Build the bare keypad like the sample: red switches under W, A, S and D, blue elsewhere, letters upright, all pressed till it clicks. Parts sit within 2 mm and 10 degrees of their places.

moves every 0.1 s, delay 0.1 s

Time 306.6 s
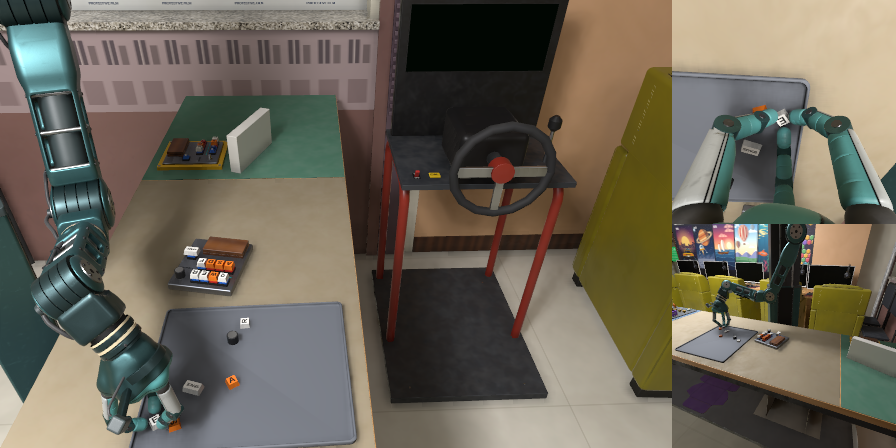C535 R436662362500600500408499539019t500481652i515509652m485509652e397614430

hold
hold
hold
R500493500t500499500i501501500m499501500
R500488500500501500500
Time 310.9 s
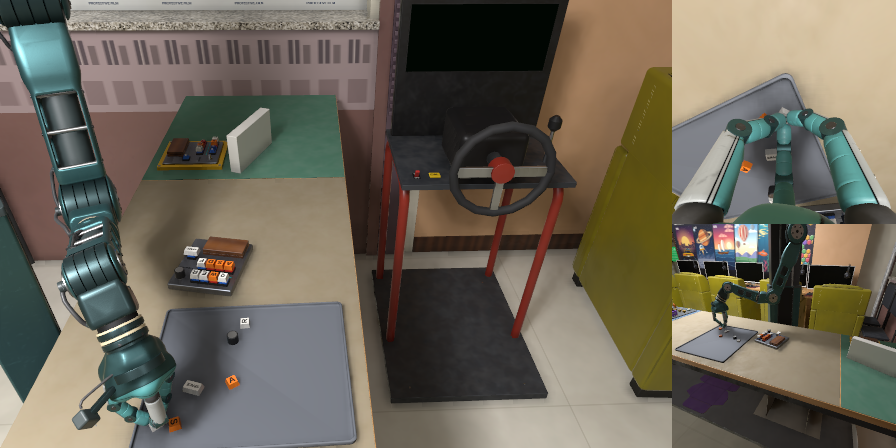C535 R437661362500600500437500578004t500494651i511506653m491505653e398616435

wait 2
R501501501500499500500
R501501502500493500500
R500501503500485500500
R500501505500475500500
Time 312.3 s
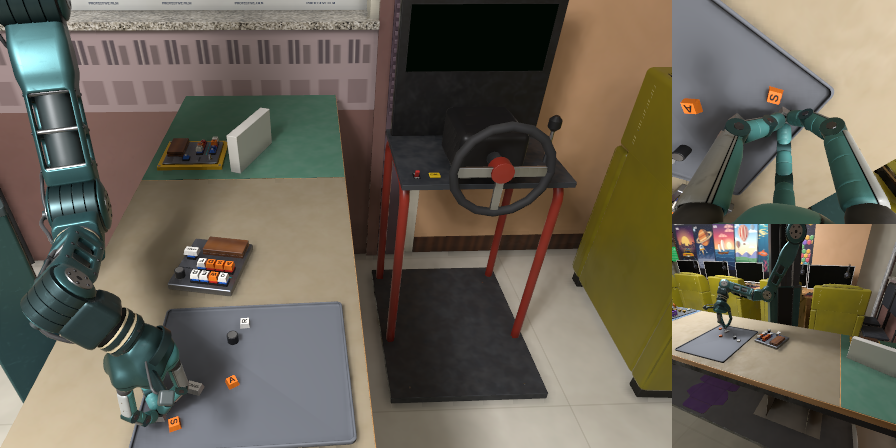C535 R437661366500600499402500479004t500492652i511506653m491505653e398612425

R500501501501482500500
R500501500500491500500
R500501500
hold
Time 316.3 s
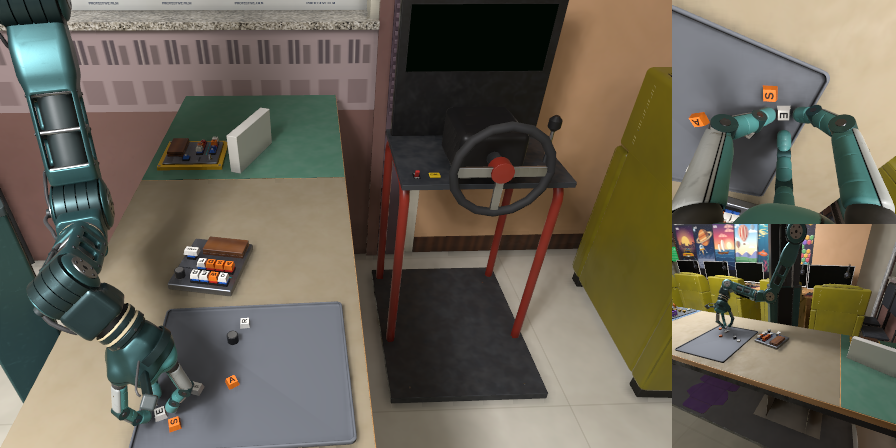C535 R436662367500600500400500509026t500479653i519511653m482511652e396614430

R500504500
hold
hold
Rt500499500
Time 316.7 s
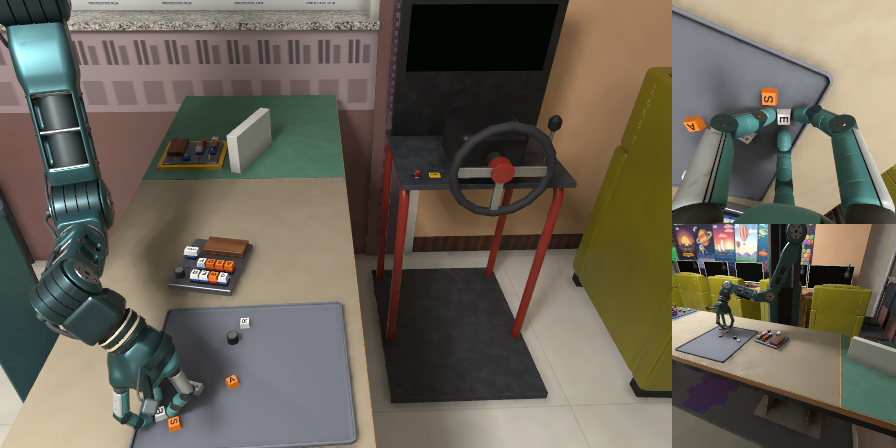C535 R436663367500600500400500509026t500479653i519511653m482511652e396615431

hold
Rt500503500i497498500m502499500
Rt500506500i495497500m504497500
hold
Rt500506500i495497500m505497500
Rt500501500i499499500m505497500
Rm505497500
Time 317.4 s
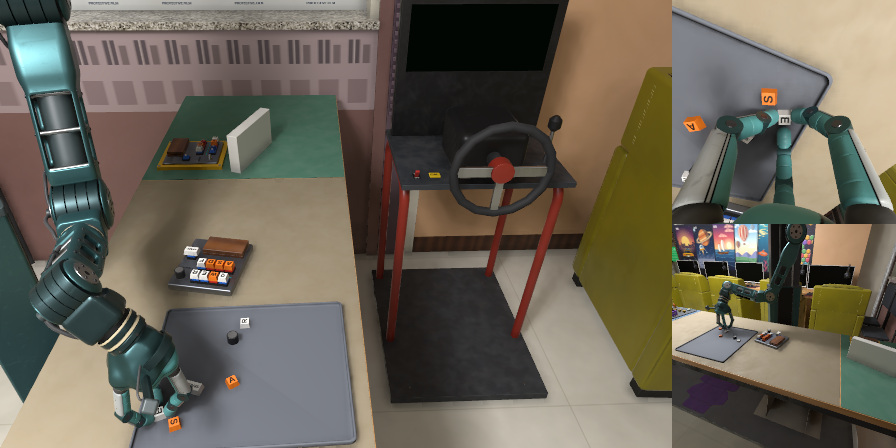C535 R436663367500600500400500509017t500484653i516509653m486508653e396615431

Rm505497500
Rm505497500
Rm505497499
Rt500503498i496498498m503499498
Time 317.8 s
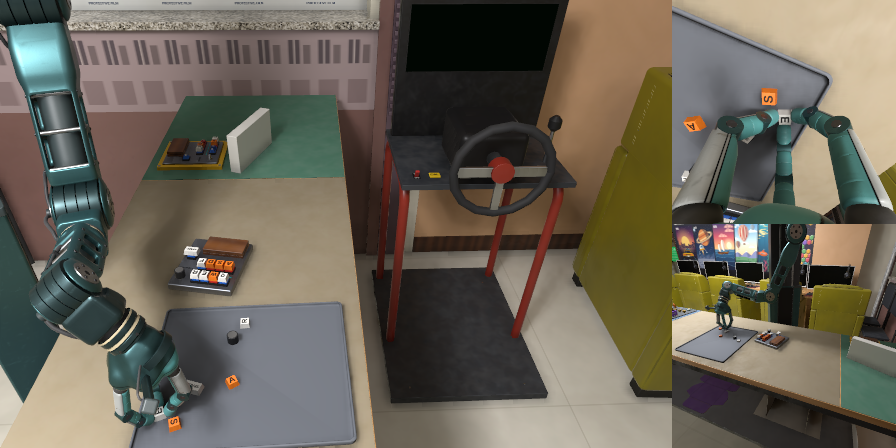C535 R436663367500600500400500509013t500484653i516509653m491505653e396615431

Rt500506497i492495496m505497496
Ri493496497m503498498
Rt500504499
Ri495497498m502499499
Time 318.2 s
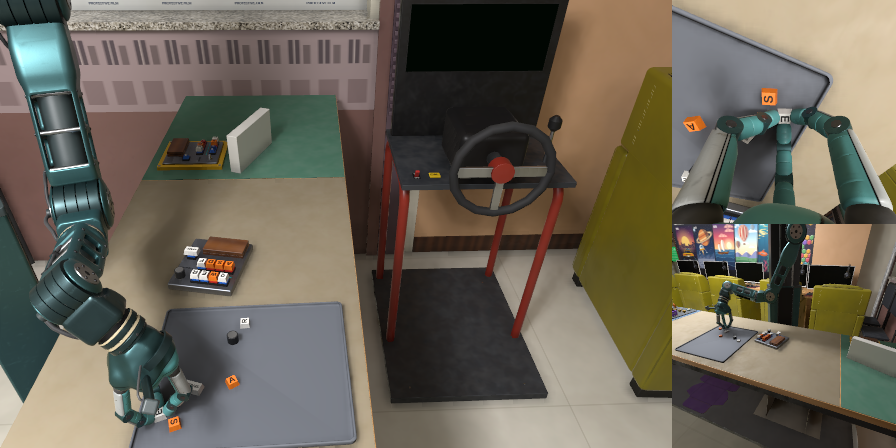C535 R436663367500600500400500509010t500485652i515508653m493504652e396615431

hold
hold
R500498500
R500495500
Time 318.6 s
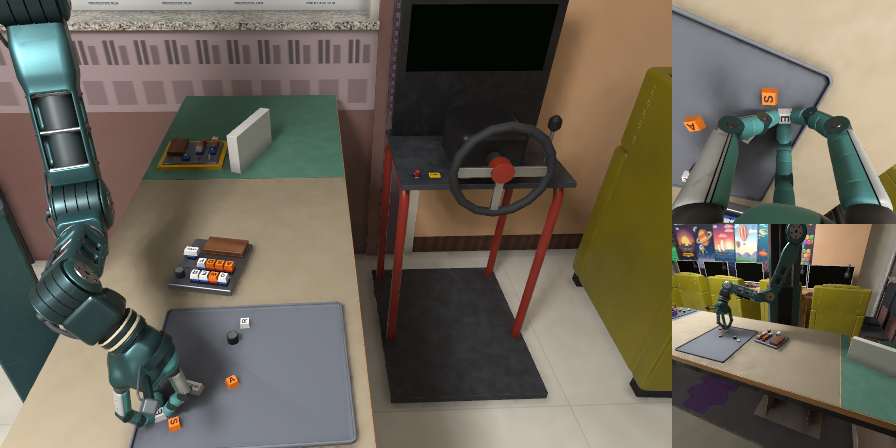C535 R436663367500600500400500509010t500485653i515508653m493504652e396615431

R500491500t500504498i494496497
R500488501i494496497m503498498
R502481508500499500500i494496497
R505476517500496500500i494495497
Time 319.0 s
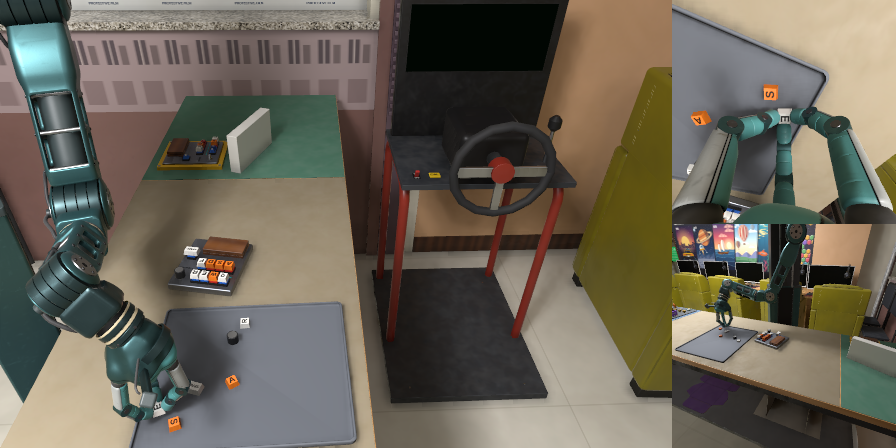C535 R436659368500600500400500509010t500485653i515508653m493504652e396614430

R508476534500492501500i494495497
R509481550501488501500t500505498i494495497
R508488562501485500500i494495497
R506493567501484500500i494495497
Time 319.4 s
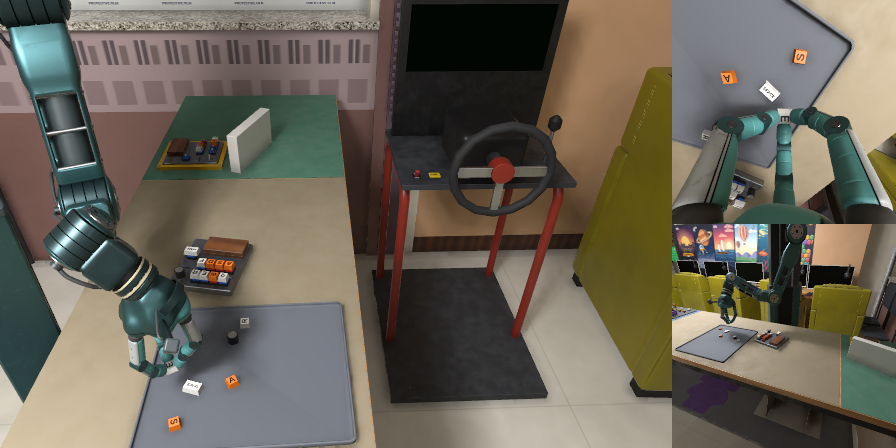C535 R440650383500600500400500496010t500485653i515508653m493504652e396617436

R502498569500482500500i494495497
R498500569500480500500i494495497
R493501570500478499500i494495497
R490500569500476499500i494495497
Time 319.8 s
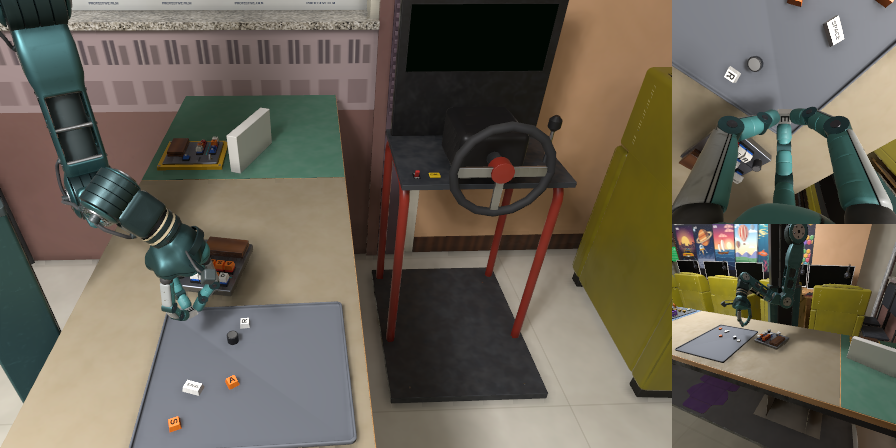C535 R441649411500600498404500471010t500485653i515508653m493504652e391621453

R488500569500474499500i494495497
R486501568500471500500i494495497
R484501567500467500500i494495497
R483500566500464499500i494495497
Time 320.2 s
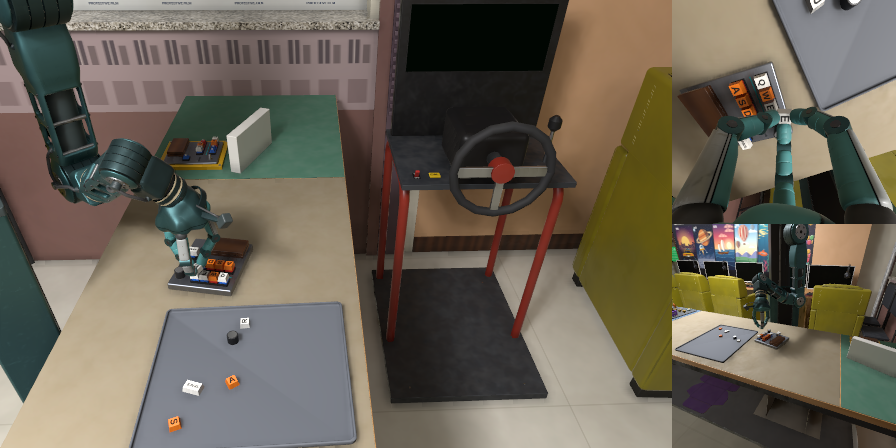C535 R436649439501600497422499437010t500485653i515508653m493504652e379621468

R483500563501462499500i494495497
R484501559501461499500i494494497
R485501555501460500500i494494497
R486501554501460500500i494494497
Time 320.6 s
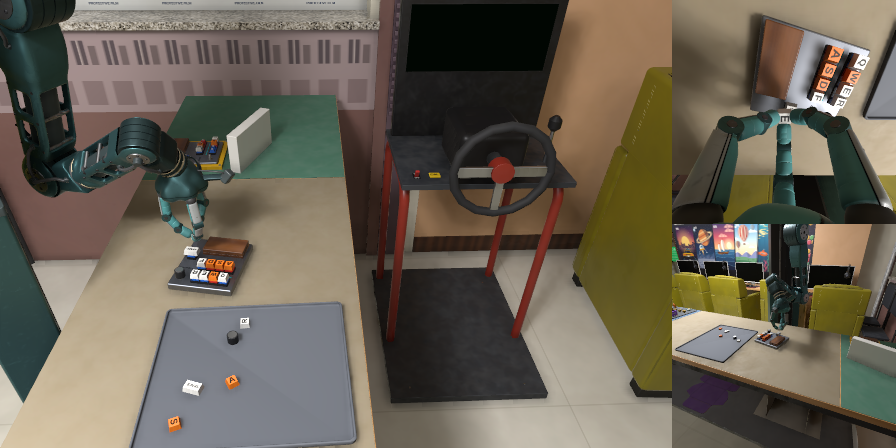C535 R430649464504600497465499406010t500485653i514508653m493504652e366619470

R486500553501461500500i494494497m502499499
R483500555501461500500i494494497
R482500558502460500500i494494496
R481501561502461500500i494494496
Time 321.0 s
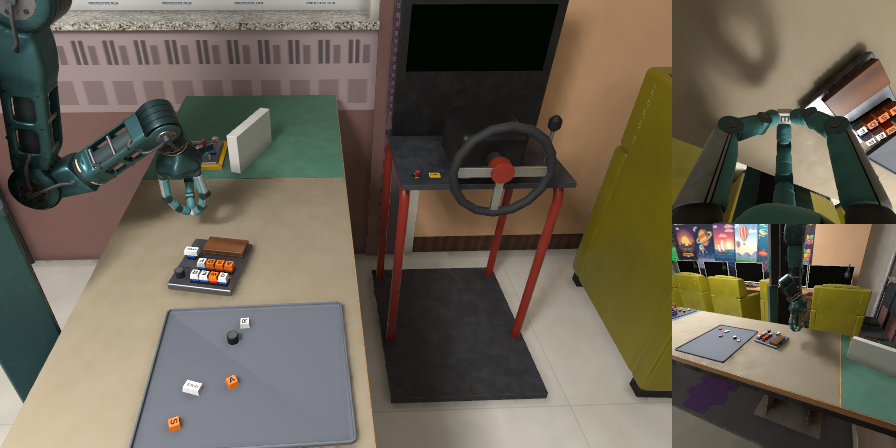C535 R423649485505600499519498402010t500485653i514508653m493504652e364619459

R481501564502463501500i494494496
R480501566501466502500i494494497
R481500568501471502500i494494497
R483500570501475502500i494494497
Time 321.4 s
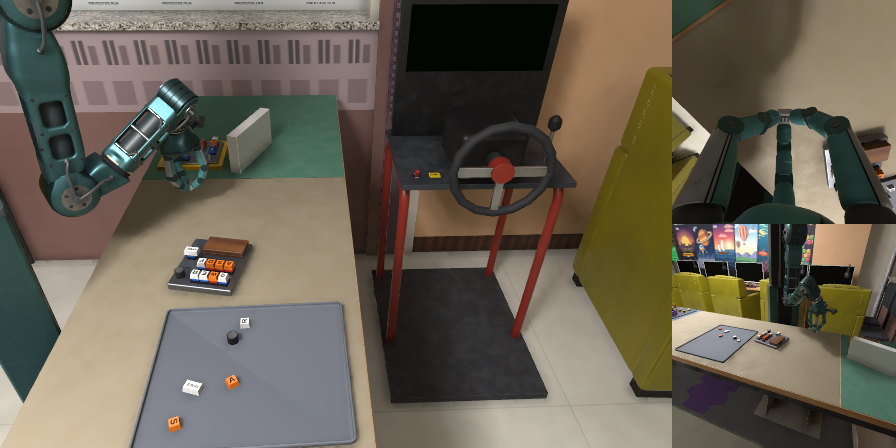C535 R416649511504600502564499423010t500485653i514508653m493504652e378621456

R486500570501479502500i494494497
R489500570501483502500i494494496
R493500571500486502500i494494496
R498500571499489502500i494494496
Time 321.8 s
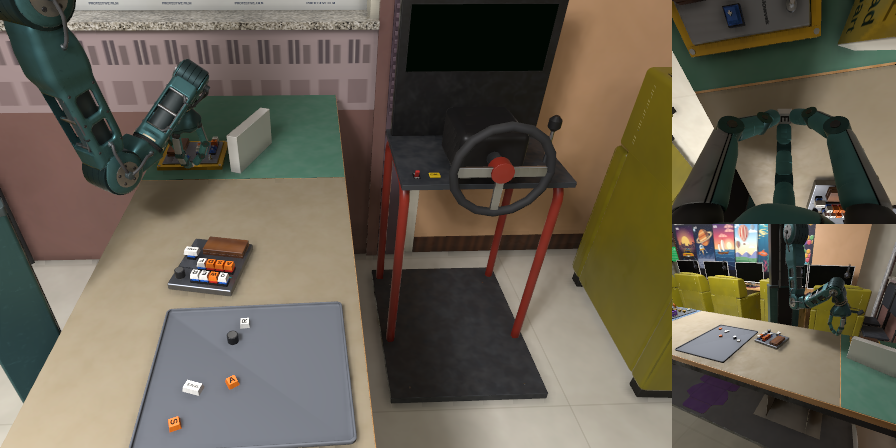C535 R411649539502600502582499443010t500485653i514508653m493504652e393620474

R504501570499492502500i494494496
R508501567500495501500i494494497
R510502554i494494497
R509502541501499500500i494494497
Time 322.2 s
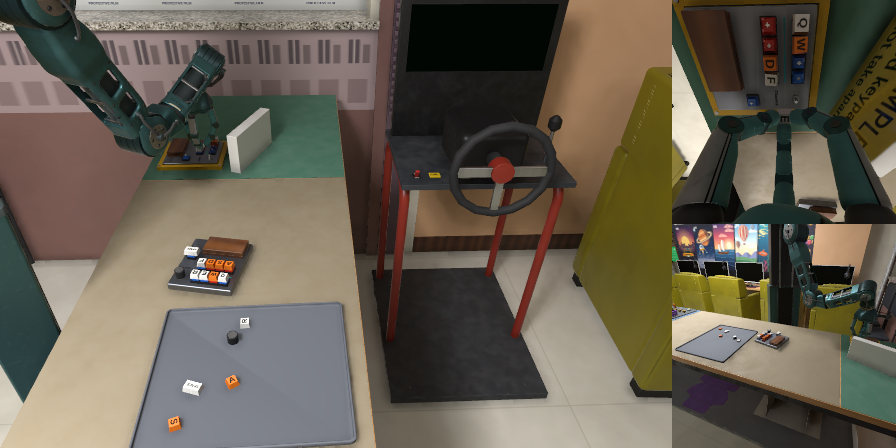C535 R413650566500600500588500452010t500485653i514508653m493504652e401612497

R509504530i494494496
R507505523i494494496
R505507513i494494496
R502507505i494494497
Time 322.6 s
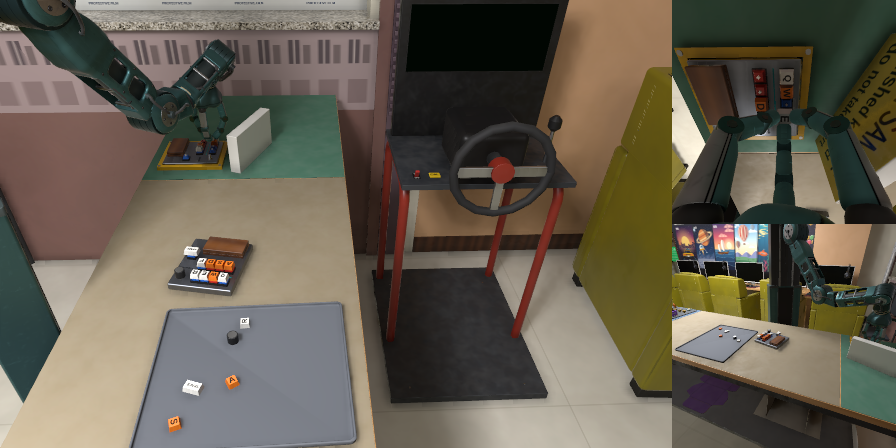C535 R416652577500600500588500453010t500485653i514508652m493504652e406604509

R501506501500500500500i494494497m501499499
R500504499i494494497
R500502500i494494497
R500501500i494494497
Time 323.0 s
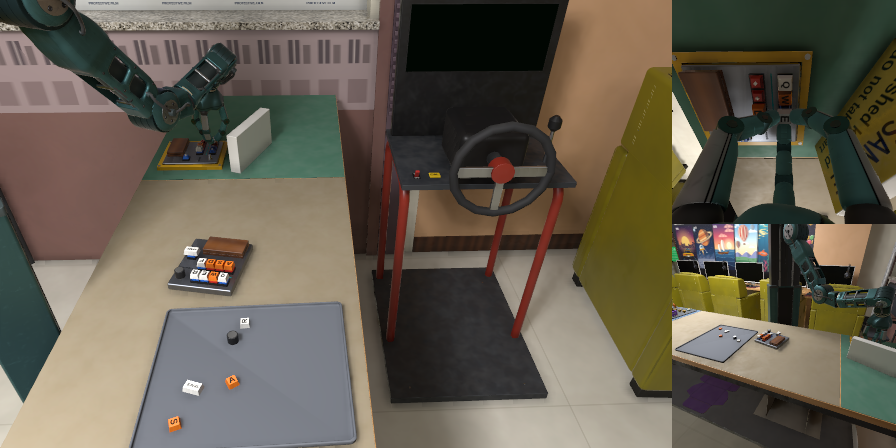C535 R416654578500600500588500453010t500485653i514508653m492504652e406603510

Ri494494497
R500500500i494494496
Ri494494496
Ri494494496
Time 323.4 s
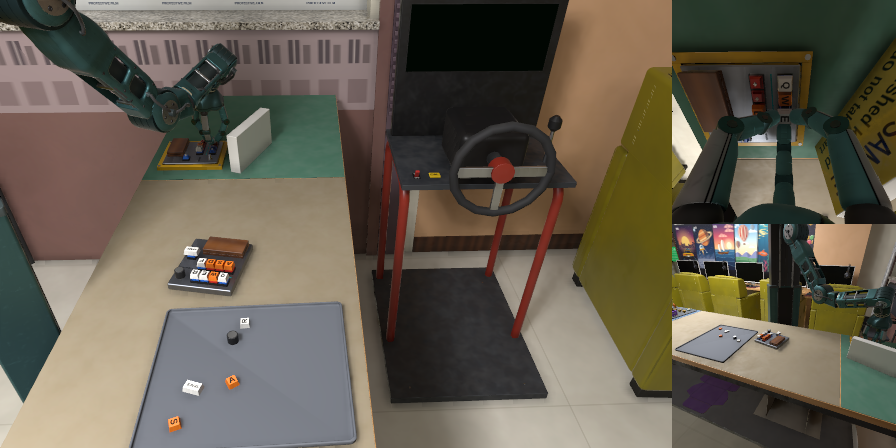C535 R416654578500600500588500453010t500485653i514508653m492504652e406603509

Ri494494497
Ri494494497
Ri494494497
R500503500i494494496
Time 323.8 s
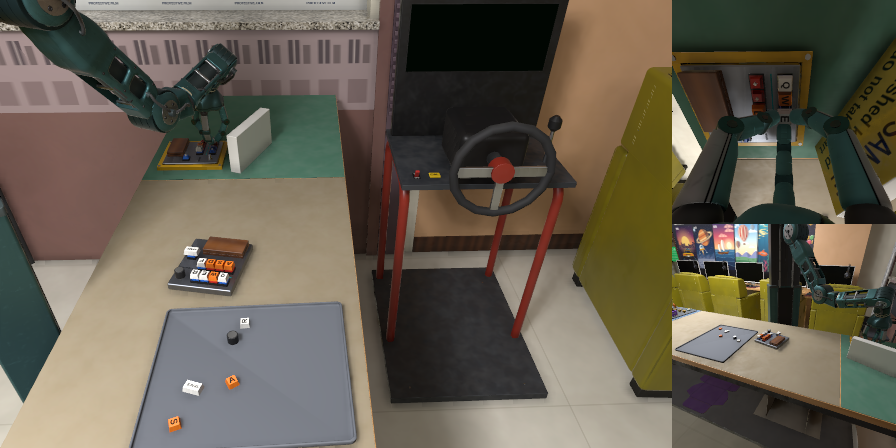C535 R416654578500600500588500453010t500485653i514508653m492504652e406604509

R501506499i494494496
R501507499i494494496
R500506500i495494497
R500504500t500506497i495494497
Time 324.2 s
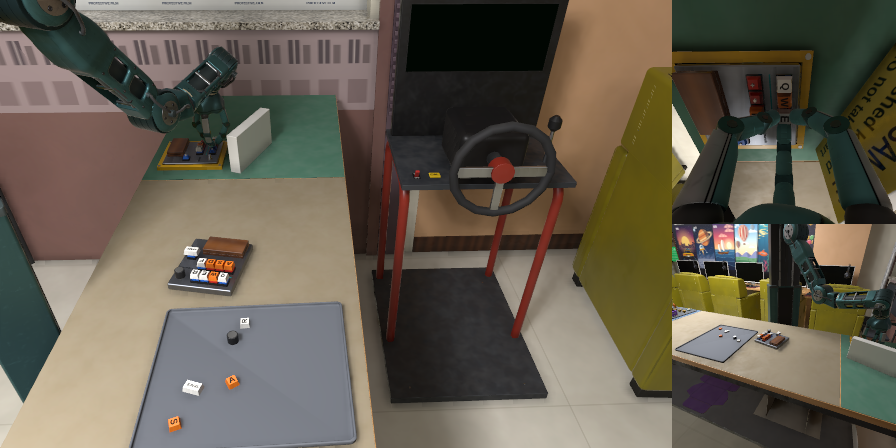C535 R417656578500600500588500453010t500485653i514508652m492504652e406604509

R500503500i495494497
R500502500i494494497
Ri494494497
Ri494494497
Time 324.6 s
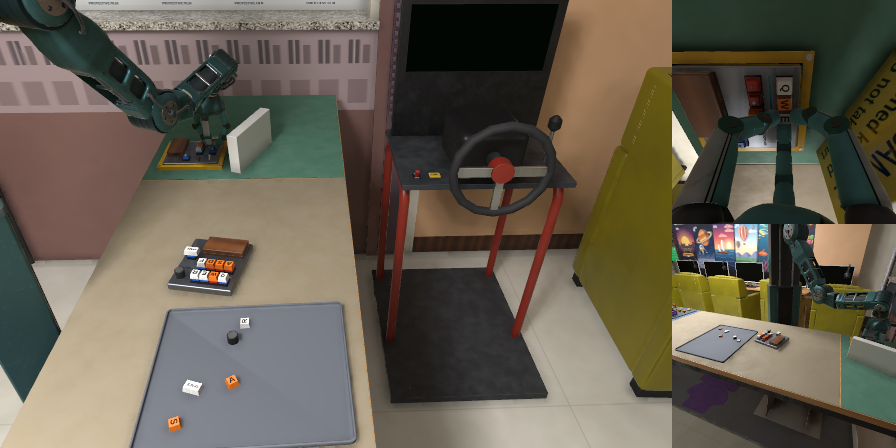C535 R417657578500600500588500453010t500486652i514508653m492504652e406604509

Ri494494497
Rt500504499i495495498
Rt500501499i498498499m501500500
Rt500499500i501500500m499500500
Rt500499500i501501500m499501500
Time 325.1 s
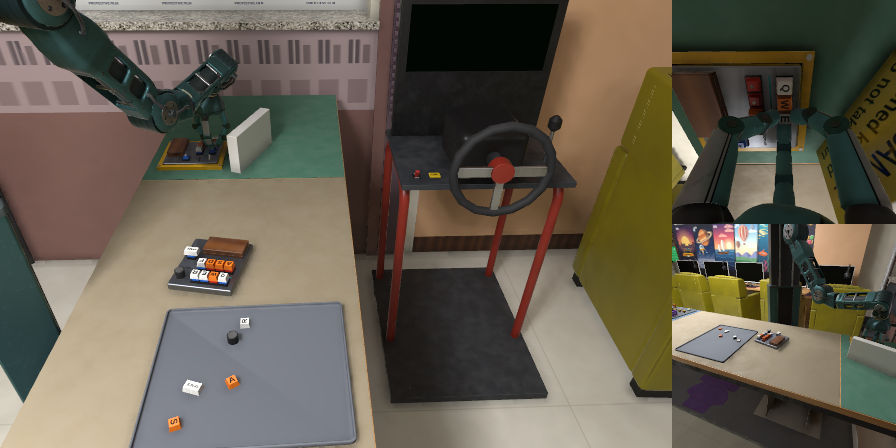C535 R417657578500600500588500453010t500485653i515508653m492504652e406604509

Rt500498500i502501500m498501500
Rt500498500i502501500m497502500
Rt500498500
Rm496502501
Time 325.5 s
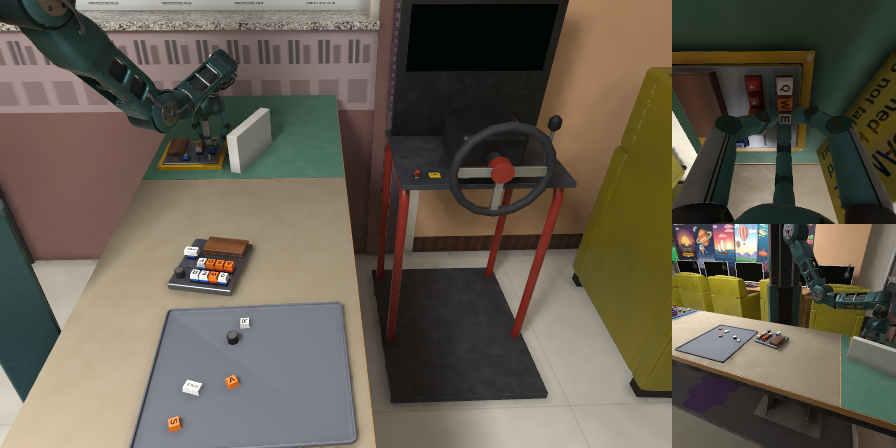C535 R417657578500600500588500453014t500483652i517510653m492505651e406604509

R500499500i499500500
R500496500t500501500m496502502
R500492499m496502502
R500491500m496502501
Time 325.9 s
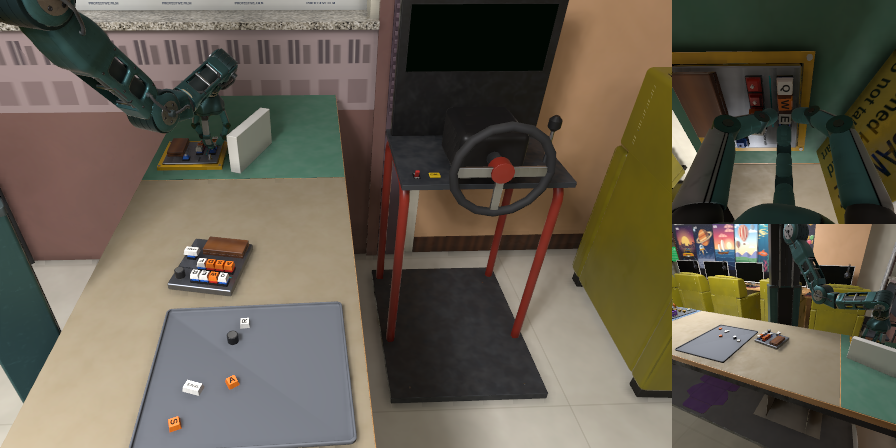C535 R416657578500600500588500453017t500482653i517510653m489506652e406604509

R500493500t500499500m497502500
R500496500t500499500
R500498500i499500500
hold
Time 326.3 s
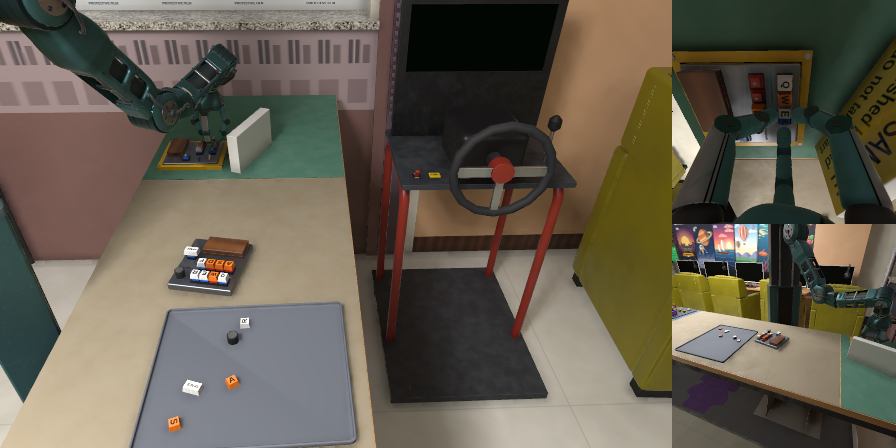C535 R416654578500600500588500453019t500482653i517510653m485508652e406604509

hold
R501500503t500505500i494497499m504498500
R501500505
R501501504t500505500m504498500
Rt500505500i496497500m504497500
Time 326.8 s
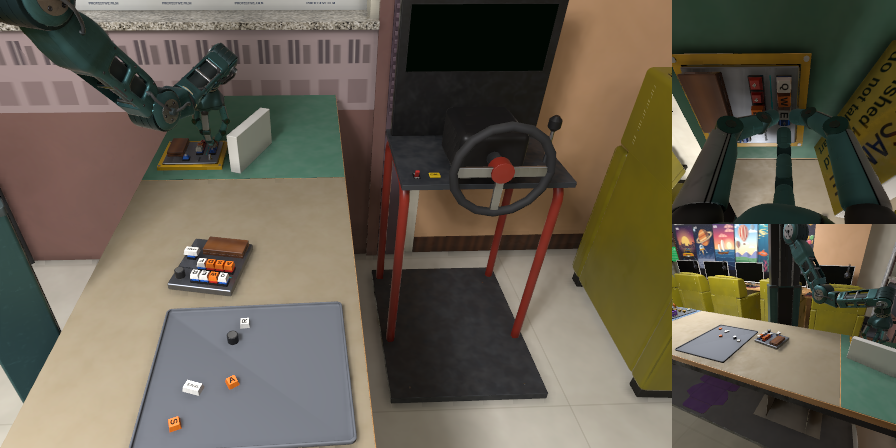C535 R417654579500600500588500453013t500486653i513507653m487507653e406603510

R500501500t500505500i496498500m504498500
R500501500t500505500i496498500m504497500
R500504500t500505500i496497500m505497500
R500507500t500504500i496497500m505497500
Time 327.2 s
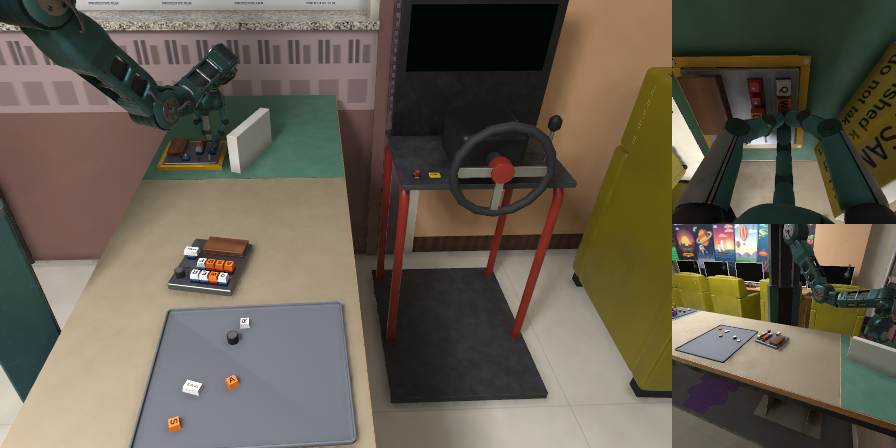C535 R417654579500600500588500453002t500491653i508505653m491505653e406603511

R500509500t500505498i495497497m505497497
R500512499t500515491i482489487m519489486
R500512499t500526482i470482473m531482472
R500512499t500530477i465480466m537479464
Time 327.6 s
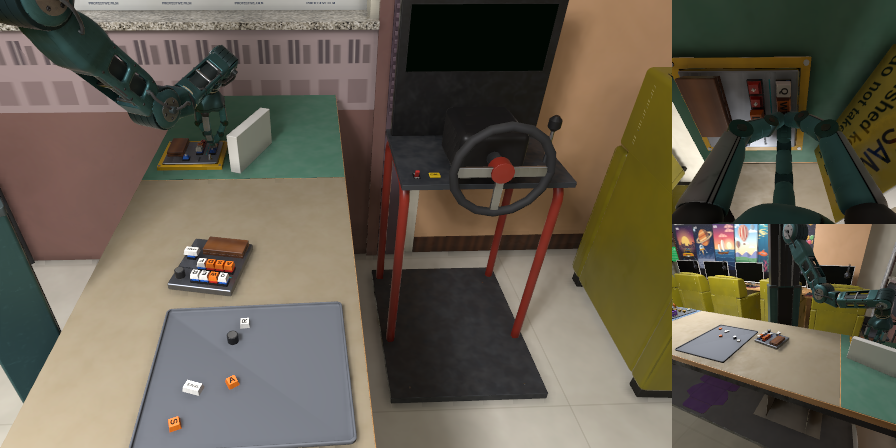C535 R417655579500600501588500453000t500493653i506504652m492505653e406602511

hold
R500510501
R500503501t500528479
R500496501
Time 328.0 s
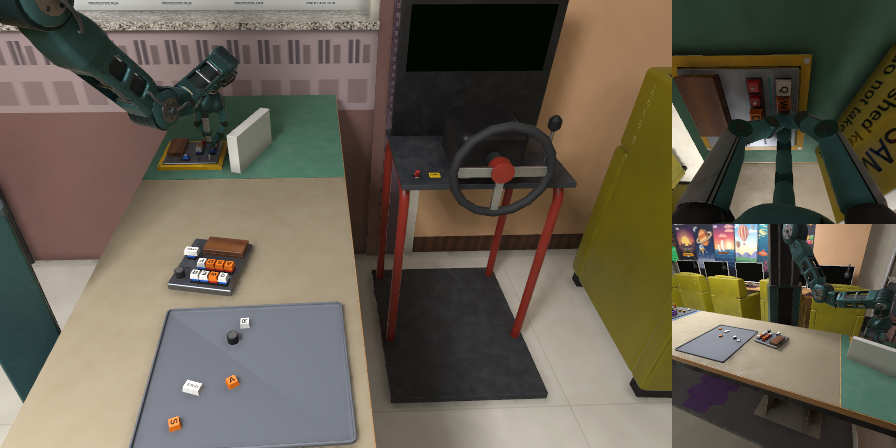C535 R417656579500600500588500453000t500495651i505503651m493504652e406603511

R500491502
R499489501t500528480i467481468m534480467
R499492499t500528479i466481467m534480466
hold
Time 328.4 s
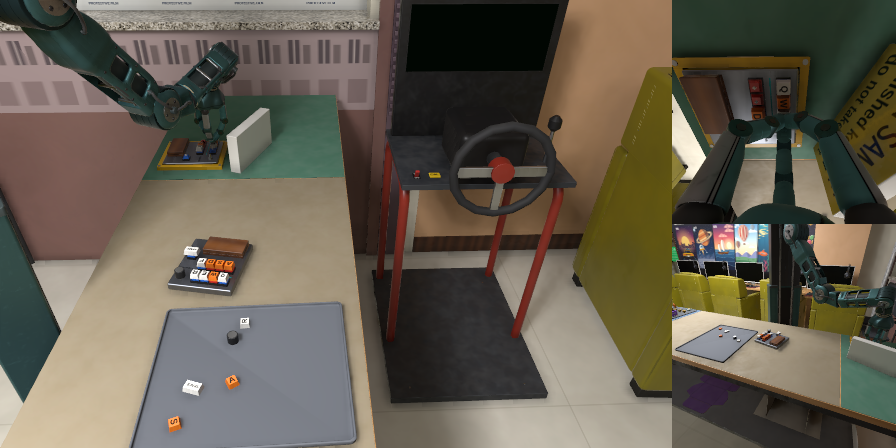C535 R417653579500600500588500453000t500495651i505503651m494503652e406603511

hold
hold
hold
Rt500523484i472484475m529483474
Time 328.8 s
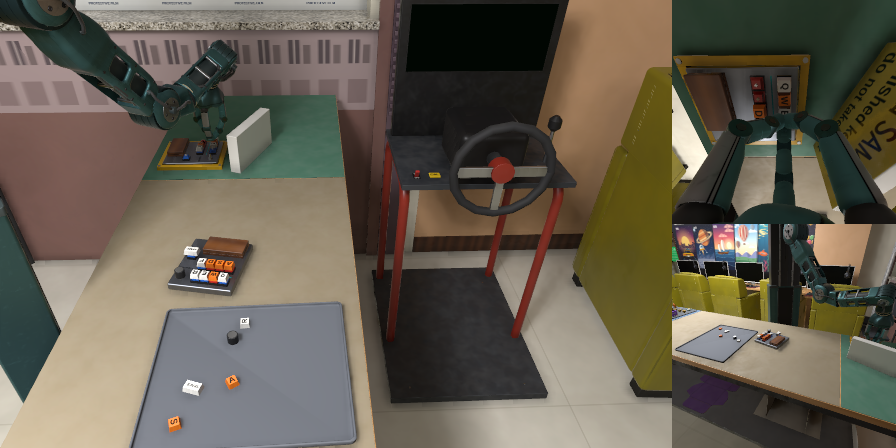C535 R417652579500600500588500453000t500495651i505503651m494503652e406603511

R497498493t500520486i475486478m525485477
R492494482501499500500t500505493i490494490m511494489
R487493468t500488500i508505500m492504499
R484494455t500482501i515509502m485508501
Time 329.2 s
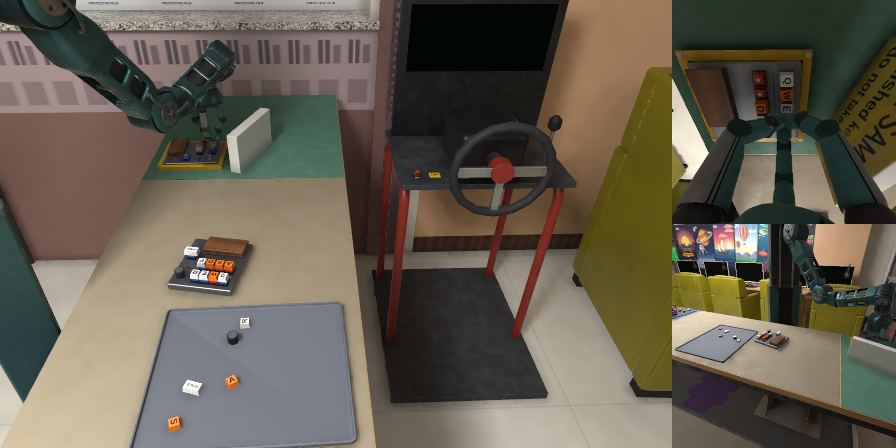C535 R415651576500600500588500453000t500494651i506503651m494503651e405605508

R484497444500502500500
R487498437501504499500t500492501m491505502
R493500433501506499500i503502501
R500500432501509500500t500501500
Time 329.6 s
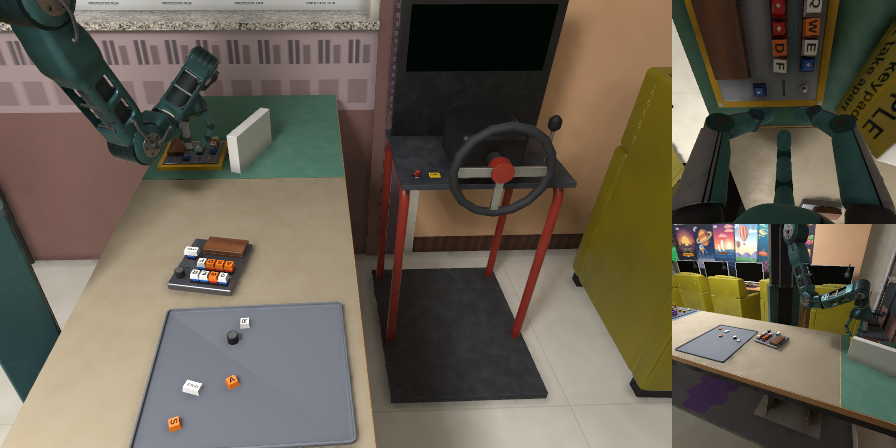C535 R409649555501600502587500451029t500477652i519511652m481511652e398615490

R506501432500512500500
R512501433500515500500
R516501434499519499500i499500500m500500501
R520501436499524499500t500501501
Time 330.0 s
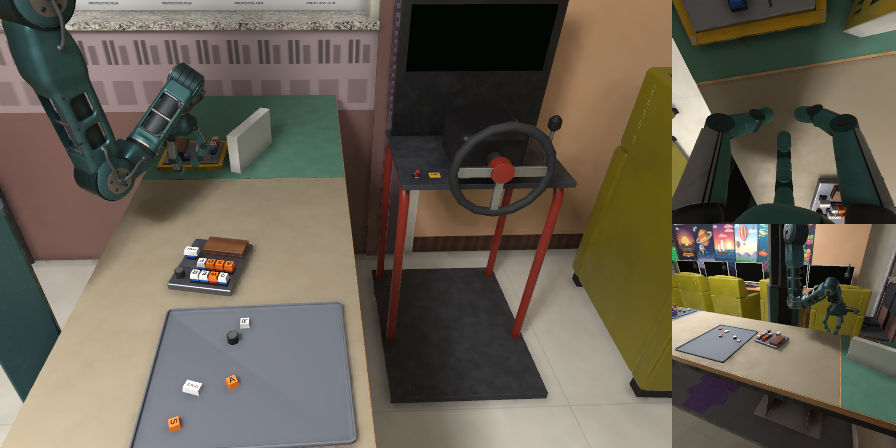C535 R410649528502600504579501438029t500477652i520511653m480511652e389621467

R522501437499528500500i499499500m501499500
R524501438499533500500
R525501440498536500500
R526501442498538500500
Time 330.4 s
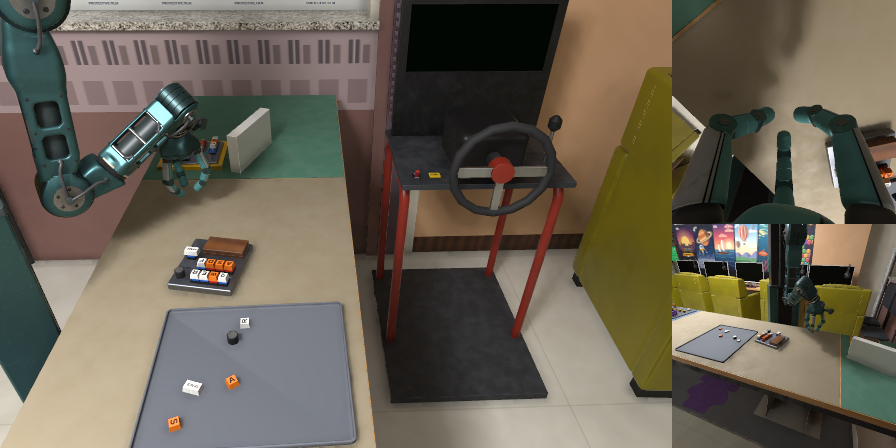C535 R418649502503600504550502414027t500478653i519511653m481511653e374620455

R525501445498538500500
R525501447498538500500
R524501448498539500500
R525500447499539500500
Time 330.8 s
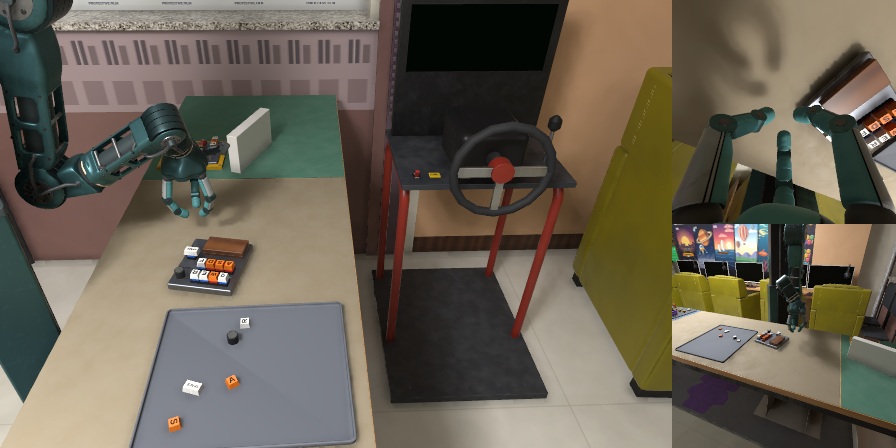C535 R428649480503600501500501400027t500478653i519511653m481511653e366619462

R526501445499538500500
R527501442499538500500
R527501438499536501500
R527500436499534501500
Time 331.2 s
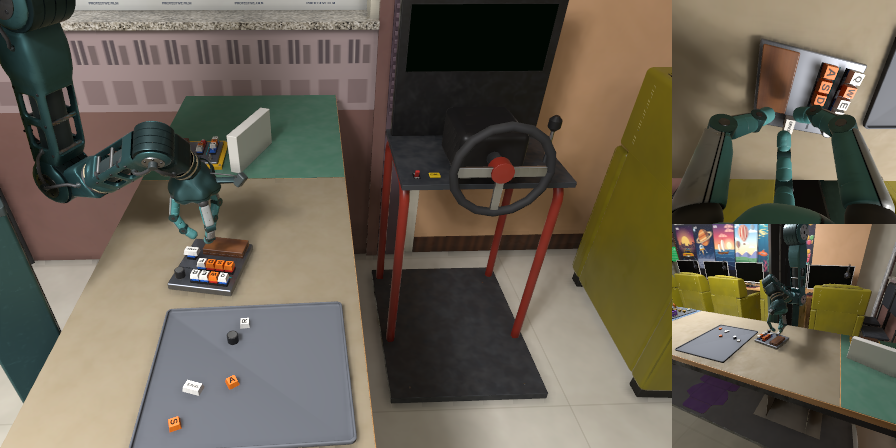C535 R437649458502600500449501414027t500478653i519511653m481511653e373620467

R526500435500531501500
R524501435500528501500
R521501434499525500500
R518500433499524500500
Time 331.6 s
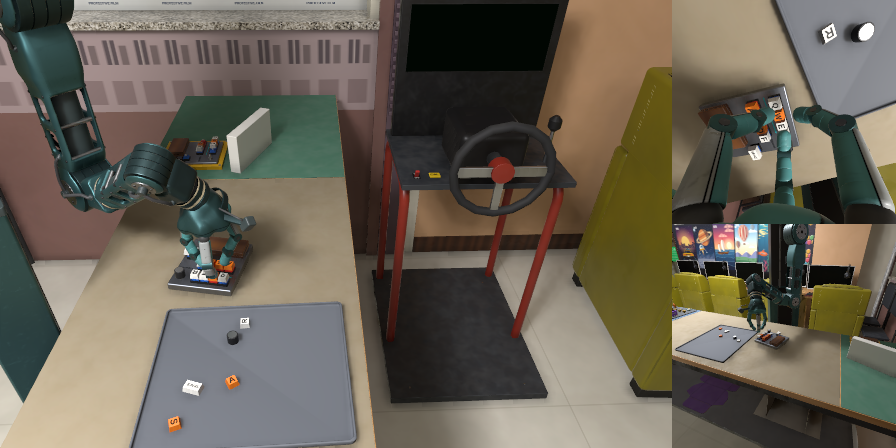C535 R447650432500600501417501444027t500478653i519511653m481511653e387621460

R513500432499522500500
R509500431499521500500
R503500431499520500500
R498500431499519500500
